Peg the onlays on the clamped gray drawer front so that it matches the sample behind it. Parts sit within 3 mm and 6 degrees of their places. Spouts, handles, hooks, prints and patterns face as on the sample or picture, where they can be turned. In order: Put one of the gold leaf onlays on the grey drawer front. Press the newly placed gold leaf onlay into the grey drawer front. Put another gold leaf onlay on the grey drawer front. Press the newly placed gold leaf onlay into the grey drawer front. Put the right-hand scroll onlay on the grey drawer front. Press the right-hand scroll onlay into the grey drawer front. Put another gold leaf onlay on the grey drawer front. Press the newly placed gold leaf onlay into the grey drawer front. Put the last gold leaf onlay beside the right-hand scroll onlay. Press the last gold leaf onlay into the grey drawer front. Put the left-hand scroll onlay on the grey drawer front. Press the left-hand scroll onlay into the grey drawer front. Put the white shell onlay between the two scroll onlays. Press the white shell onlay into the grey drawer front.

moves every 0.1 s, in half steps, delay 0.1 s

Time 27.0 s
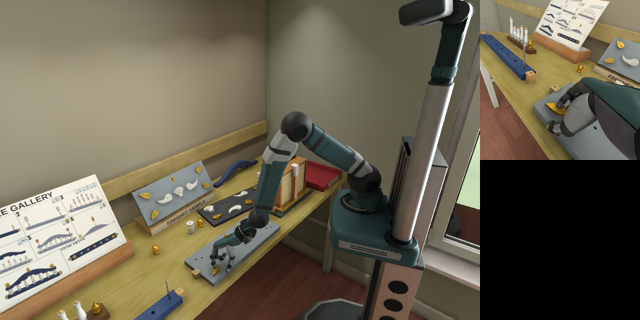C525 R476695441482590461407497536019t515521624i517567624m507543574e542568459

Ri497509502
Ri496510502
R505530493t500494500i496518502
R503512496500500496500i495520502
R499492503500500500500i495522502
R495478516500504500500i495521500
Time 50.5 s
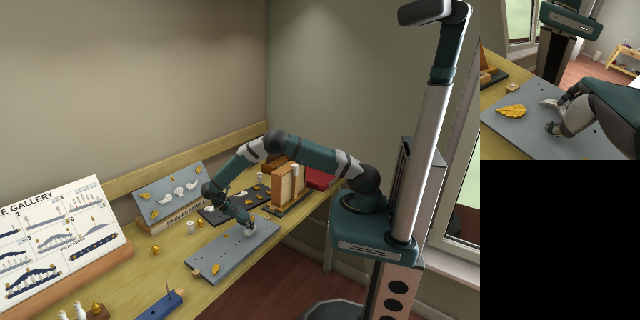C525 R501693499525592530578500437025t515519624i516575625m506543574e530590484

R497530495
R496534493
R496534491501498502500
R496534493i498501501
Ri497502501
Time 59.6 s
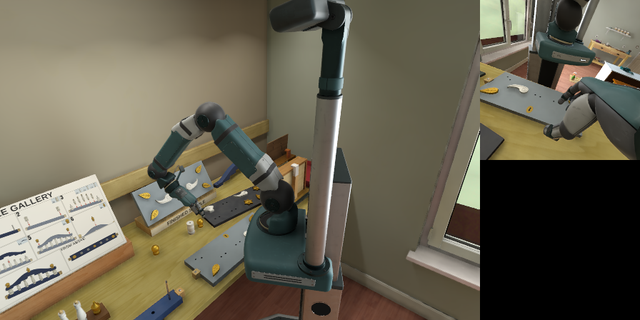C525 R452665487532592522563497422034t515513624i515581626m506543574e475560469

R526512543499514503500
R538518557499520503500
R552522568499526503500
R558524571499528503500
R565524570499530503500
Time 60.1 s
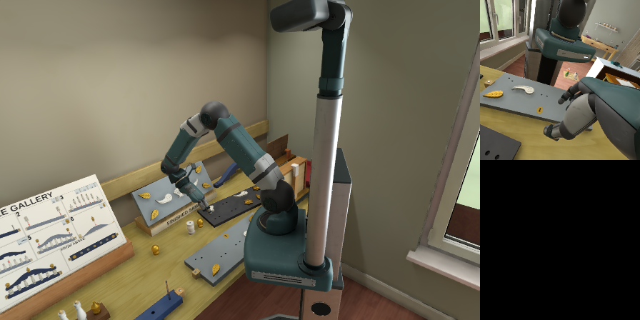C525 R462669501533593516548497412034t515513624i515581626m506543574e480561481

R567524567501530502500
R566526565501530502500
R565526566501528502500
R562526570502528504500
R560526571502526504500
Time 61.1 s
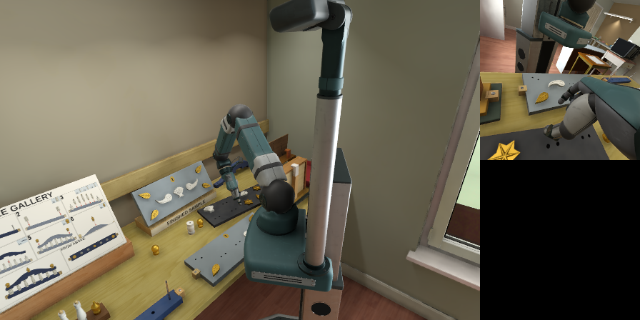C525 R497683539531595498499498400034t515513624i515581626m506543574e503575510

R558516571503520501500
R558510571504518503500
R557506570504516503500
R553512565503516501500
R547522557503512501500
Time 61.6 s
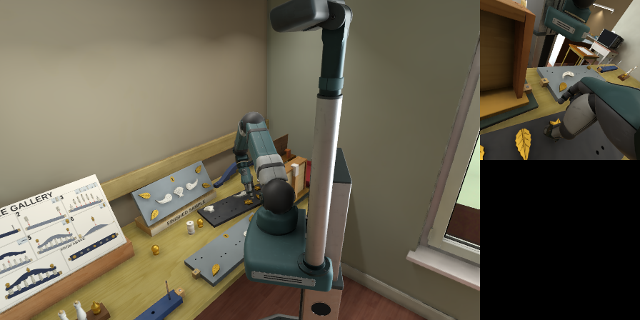C525 R514687558528596494481499402034t515513624i515581626m506543574e515586521

R532530542501508502500
R521532528500506500500
R506522513502502499500
hold
R497498499
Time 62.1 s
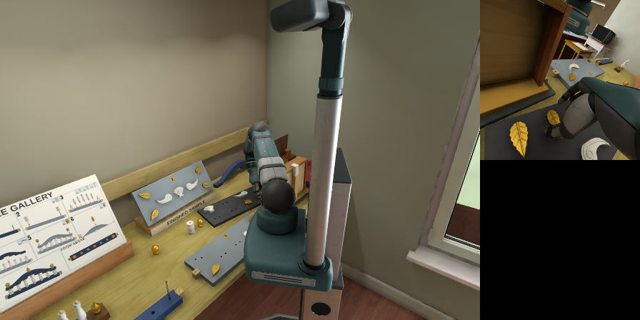C525 R521693566527596493475500403034t515513624i515581626m506543574e519595525

hold
R500500500500500500500
hold
R499506498501498502500t500504500i500495500
R496516497502496504500
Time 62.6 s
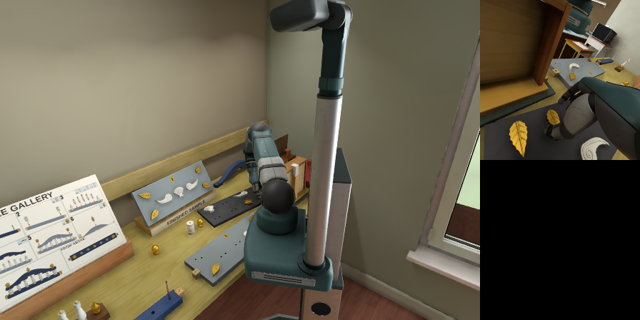C525 R521694566527596493476500403033t515513624i515580626m506543574e518595525

R496524497t500504500i500495500
R499522498t500504500i500495500
R500518500t500504500i500495500
R500514500t500504500i500495500
R500508500t500504500i500495500
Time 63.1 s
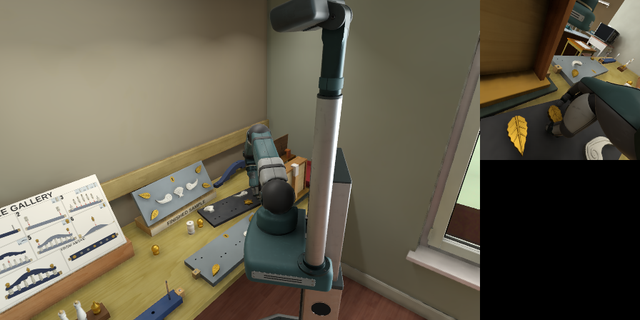C525 R521698566526596494477500403024t516519624i515572626m506543574e518598525

Rt500504500i500494500
R500506500t500505500i500494500
Rt499505500i500493500
Rt499505500i500492499
Rt500505500i501491499
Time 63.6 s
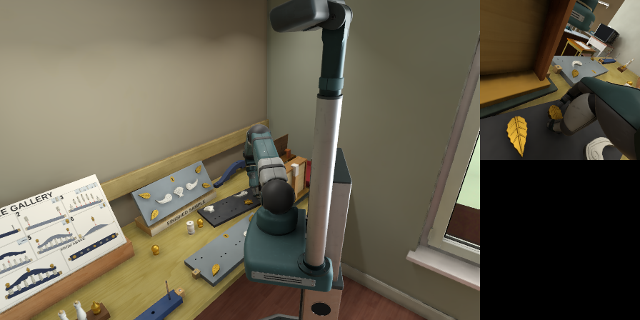C525 R521698566526596494477500403017t515524625i515570626m506543574e518598525

Rt500501500i500494499
Rt500506498i501490497m500500499
Rt501512497i502485496m500500497
Rt501516496i502482495
Ri502484496m500500497
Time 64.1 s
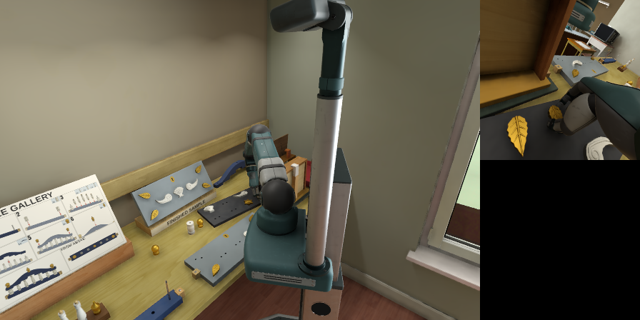C525 R521698566526596494477500403015t516525624i515567626m506543571e518598525

R500498500t501515497m500500497
R500486500t501515496m500500497
R496470493
R489458483500498500500m500500497
R479456468499496498500
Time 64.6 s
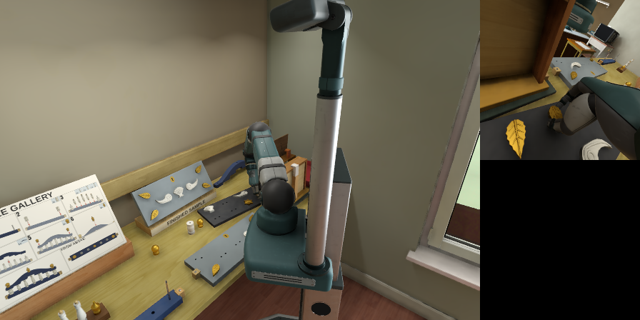C525 R520693564526596495478501402014t515525624i515567626m507543567e518592524

R469460451499492498500m500500497
R459470436499490498500
R452484423498488496500m500501498
R451496417498486496500
R451500417499484498500
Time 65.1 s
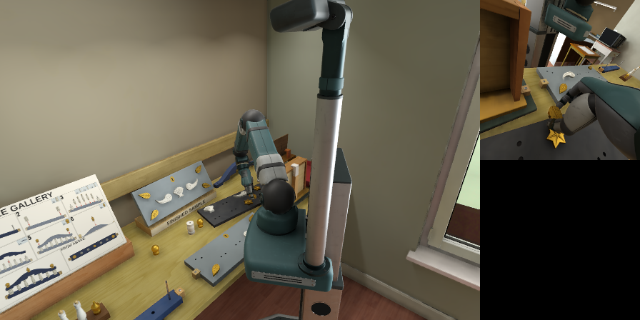C525 R508687547529596497488501401015t515525624i515567626m507544564e509577514

R452500419499482498500
R452500419498480496500
R452500419498478496500
R452500419498478496500
R454500418499476498500
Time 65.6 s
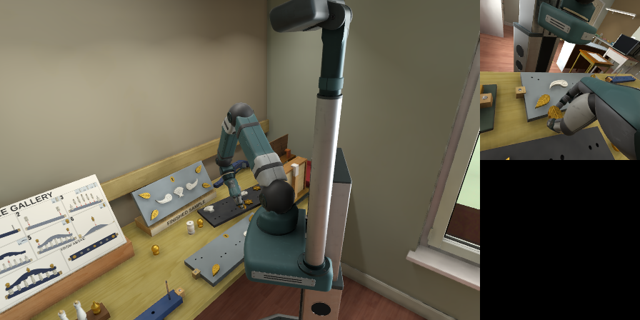C525 R494687525532595503507500400015t515525624i515567626m507544564e497568503

R454500418499474498500
R452500419499472498500
R451500420499470498500
R447500426499468498500
R441500431499468498500
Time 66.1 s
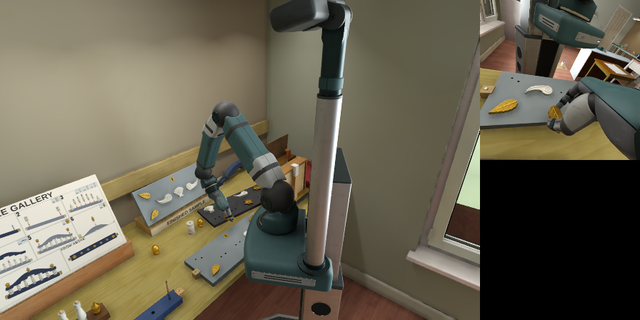C525 R480687503533594512534500406015t515525624i515567626m507544564e484564489

R435500434501468497500
R435500430501466497500
R442500424499464498500
R445500418499464498500
R451500415501464497500
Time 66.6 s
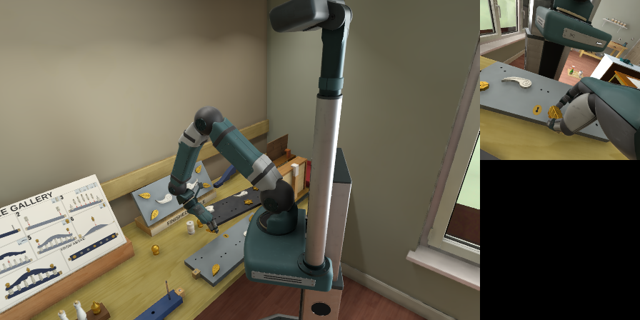C525 R463687483530593524562500422015t515525624i515567626m507544564e470565471

R458500412502464499500
R466500414502466499500
R473500424502470499500
R482508442500478500500
R490522462500484500500
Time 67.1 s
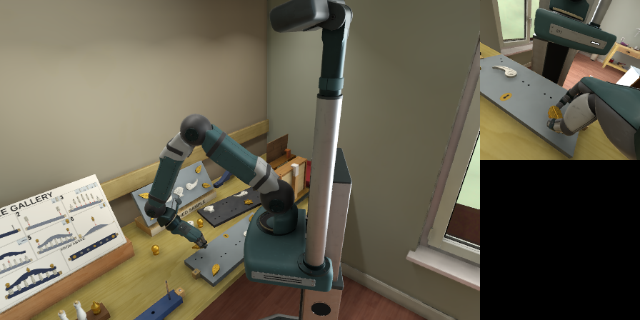C525 R454687461523592533582500443015t515525624i515567626m507544564e464566452

R496530479500492500500
R499530494
R500520500
R499508503498500501500
hold
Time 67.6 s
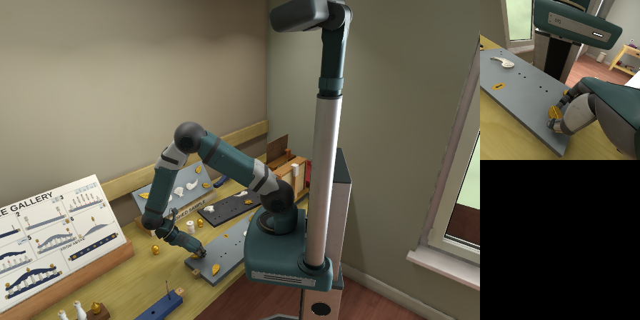C525 R454693458521592534584500446015t515525624i515567626m507544564e460570449

R501500502
hold
R500502500502502499500
R500504500504504498500
R500506500
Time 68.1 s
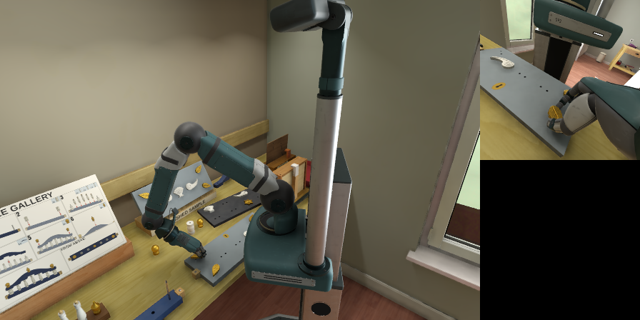C525 R454694458522591535583501445015t515525624i515567626m507544564e460570450

R501506502502502499500
R500504500
R499502498
R499502498
R502502499
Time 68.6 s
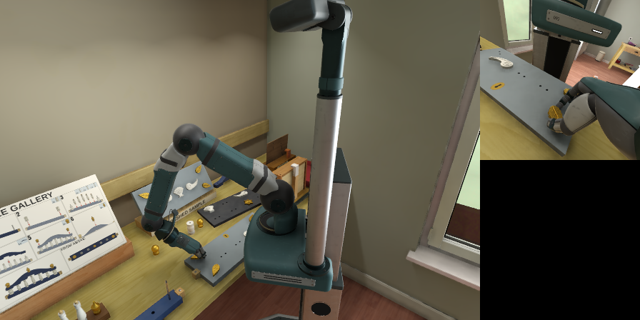C525 R454695458523591535583501444015t515525624i515567626m507544564e459571450

R503502501
R502502504
R501502506
R500502504
R501504502498498501500
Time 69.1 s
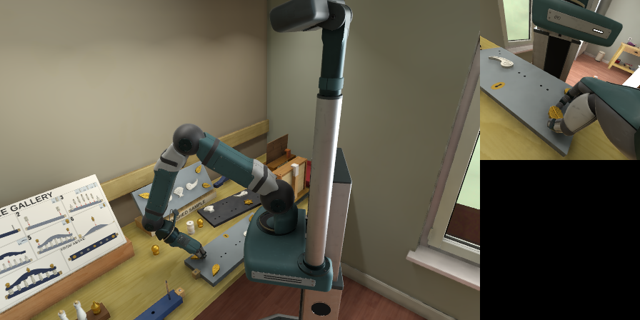C525 R454695459523591535583500444015t515526624i515567626m507544564e459572450

R503506501495496503500
R502506504494494505500
R503504505492494506500
R502504504496498502500
R500506500506506495500
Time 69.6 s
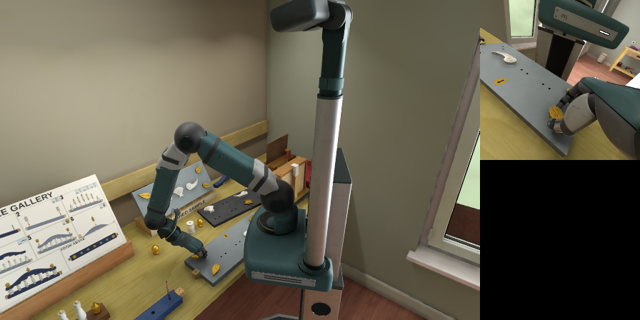C525 R454696459519593531585501447014t515526624i515567626m507544564e460570451

R498508496513514491500
R499508494517516489500
hold
R502508499500500500500
R503506501493494504500
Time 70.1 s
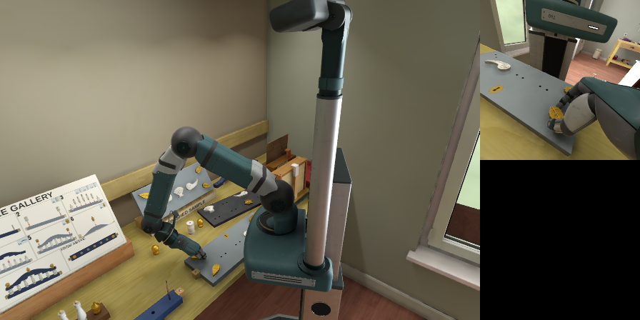C525 R454696459527589537581501441015t515525624i515566626m507544564e458574450

hold
R501504502
hold
hold
R500502500t501508498i501492498
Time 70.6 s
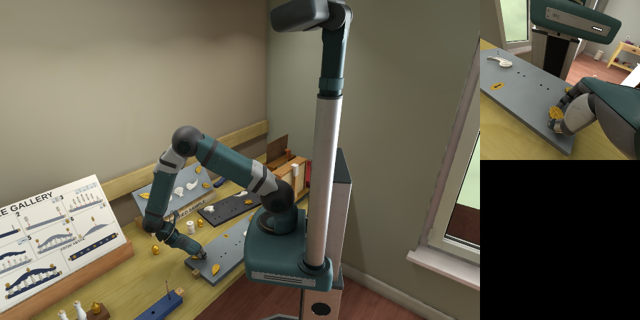C525 R454697459525590536582500442015t515525624i515566626m507544564e458573451

R500500500t501500500i500499500
R500492500t500498500i500502500
R498484501t500496500i500504500
R489482505500502500500t500495500i500506499m500500502
R479486508t500497500m500499506
R469492513500504500500t501499500i501502500m500499507
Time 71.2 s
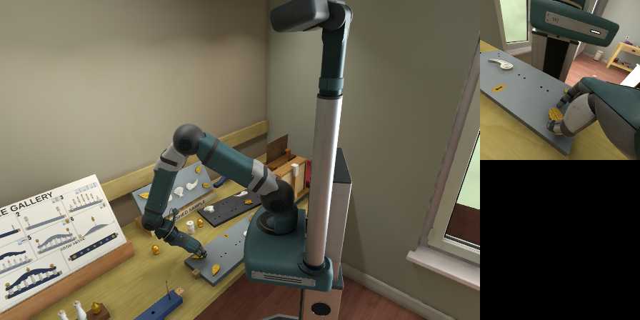C525 R453694460525590535581500442022t514521624i514572625m507544565e459572451

R467498514m500499507
R478504509500502500500
R490508503m500500503
R497512499
R499516498
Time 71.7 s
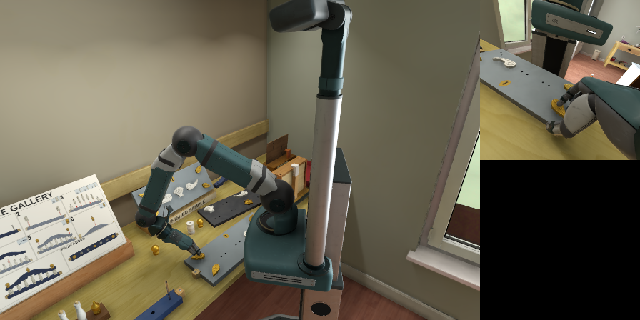C525 R447694462526590535580500440022t515521624i516573626m507543573e457575453

R498520496i499500500
R497522495
R497528495501498502500
R496532493
R495532494i497502501
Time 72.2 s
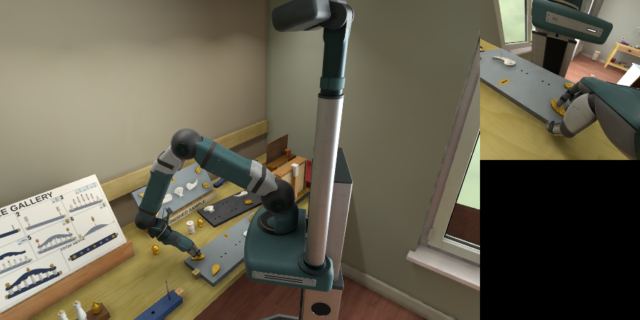C525 R447695462528590534580498441021t515521624i517571624m507543574e456577453

R496532496
hold
Ri496503502
R497528495t500494501i495510502
R498512496502500504500i494511502
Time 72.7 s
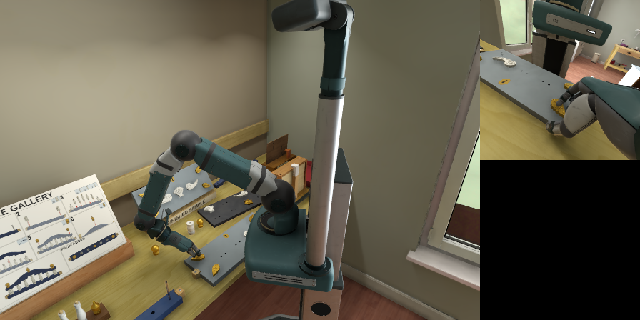C525 R447695462529590534581497441022t515520624i517572624m507543574e455577453

R502494499501500502500t500495500i494512501
R506478508501504502500i494512500
R510466520502508504500i498506500
R513462543501516502500i502497500
R518466563501522502500i502495499
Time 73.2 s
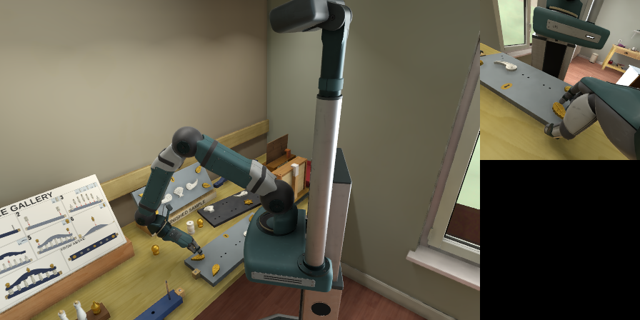C525 R448690465530590533578497438034t515515624i512585626m507543574e459573457

R525478577501528502500i502495499
R534490586500532500500
R542498588500534500500
R549502588500536500500i501500500
R556500584503536501500
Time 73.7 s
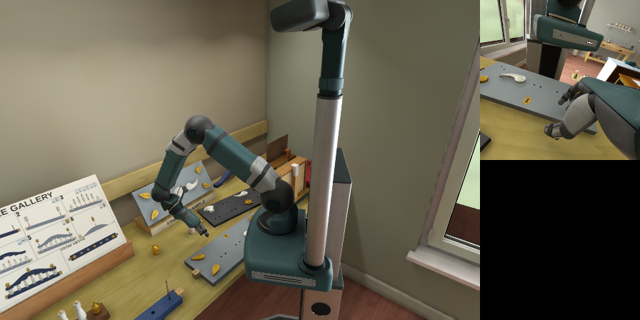C525 R457686487537590523557497418031t515515624i515579625m507543574e468570476

R560500579503536501500
R565500575500534500500
R569500570500534500500
R571500565503534501500
R572500558503532501500
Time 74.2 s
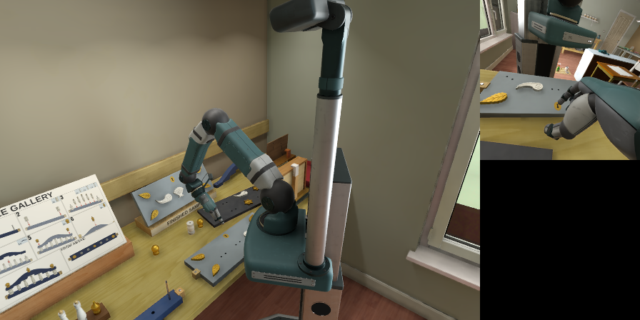C525 R476686508542590509527498404031t515515624i515579625m507543574e482570493

R569500553500530500500
R565500554500530500500
R560500562502530499500
R557500570502528499500
R553500574502526499500
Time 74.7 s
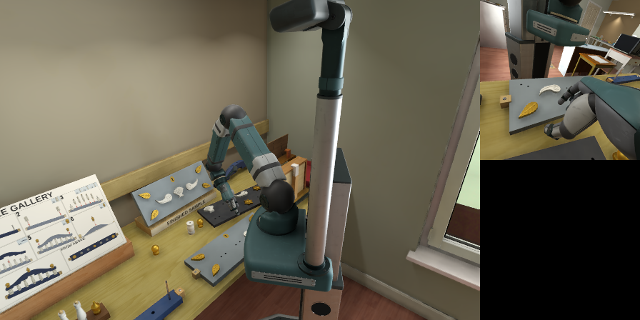C525 R494686524542591498499498400031t515515624i515579625m507543574e497572506

R552500577502524499500
R553502574503524501500
R553502574503522501500
R553500574502520499500
R551500575500520500500
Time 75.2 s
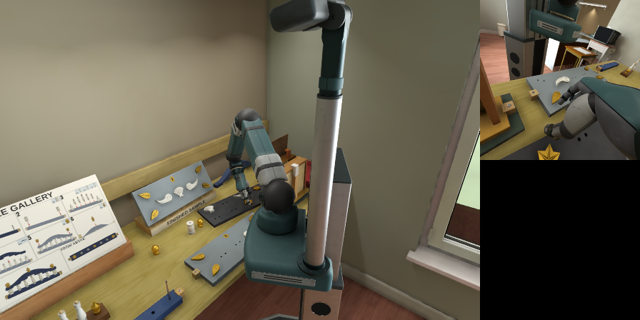C525 R510686544540591489476499403031t515515624i515579625m507543574e510581517

R552500577502518499500
R554500576503516501500
R553500574503516501500
R551504575502514499500
R547512571502512499500
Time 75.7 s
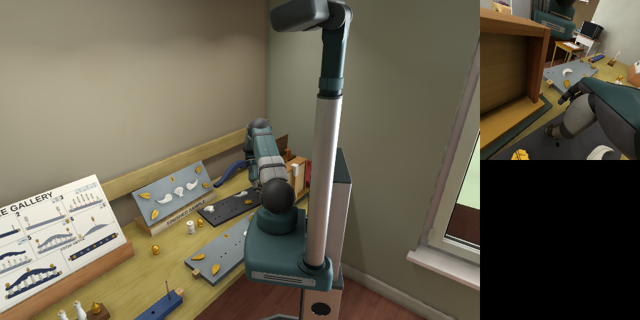C525 R525686564537591483460499408031t515515624i515579625m507543574e522597525

R541522560502510499500
R529532544502508499500
R516534528
R505522513
R498508505
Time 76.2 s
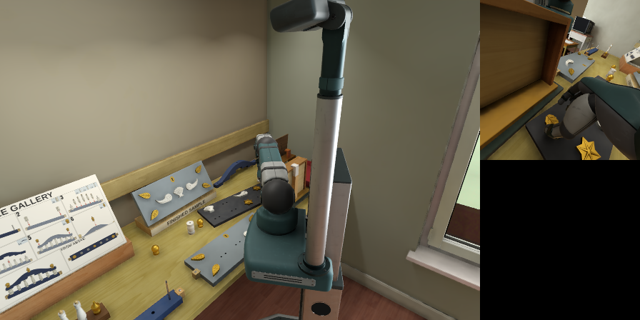C525 R535693577535591481453499412031t515515624i515579625m507543574e527617529

hold
R497500499500500500500
R500502500t500505500i500495500
R500512500
R499522498i500495500
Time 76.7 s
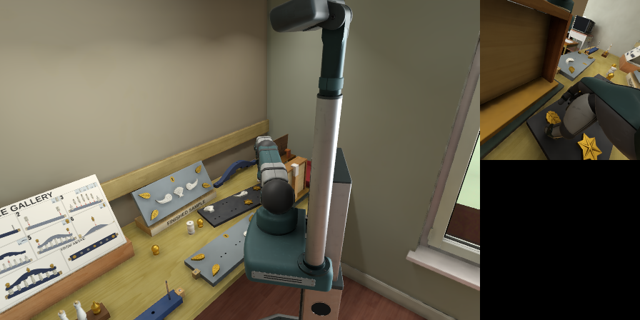C525 R534693577536592481454500411028t515517624i515577625m507543574e527618529

R499524498t500504500i500496500
R500520500i500496500
R500516500t500504500i500496500
R500510500t500504500i500496500
R500506500t500504500i500496500
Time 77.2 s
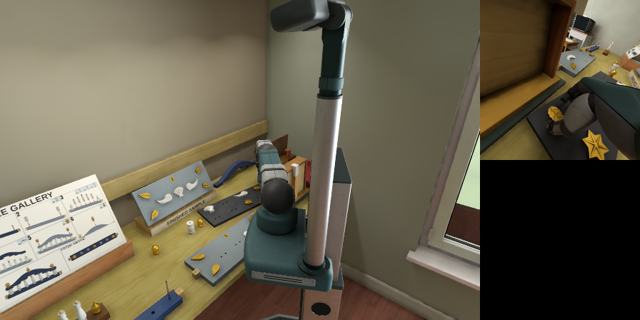C525 R534698577536592481454500411020t516522624i515570625m507543574e527622530

Rt499504500i499496500
Rt499505500i500496500
Rt499505500i500495500
Rt499506500i500495500
Rt499504499i500496499
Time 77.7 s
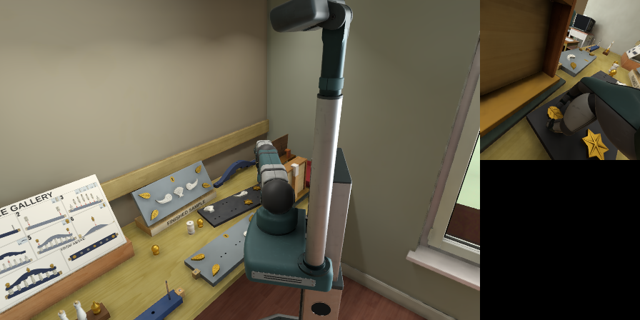C525 R534698577536592481454500411015t516524625i515567626m507543574e527622530

Rt499509497i501491497m500500498
Rt500515496i502486496m500500497
Ri502486496m500500497
Rt500515496m500500497
R499504498i502486496m500500497
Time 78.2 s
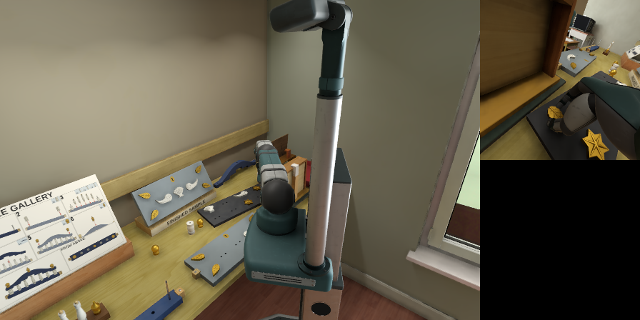C525 R534698577536592481454500411013t516526624i515565625m507543570e527622530

R500492500m500500497
R498478501502500499500
R494468496506504495500t501512498i502488497m500500497
R487462491512510489500t500507499i501492498m500500497
R474454479521516483500t500506499i501494499m500500497
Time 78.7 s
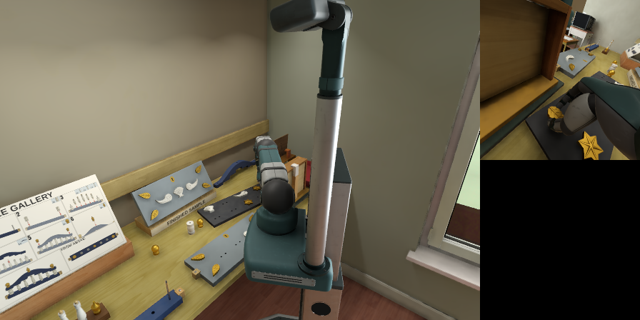C525 R533693576539591484451506413013t515526624i515565625m507543566e526611529

R460446469529522477500t501507498i501493498m500501498
R447448457535526476500t501509498i501491498
R439458450536530478500t501510498i501489497m500501499
R435468446538532481500t501512497i502488497
R434476444537532484500t501513497i502487496m500501499
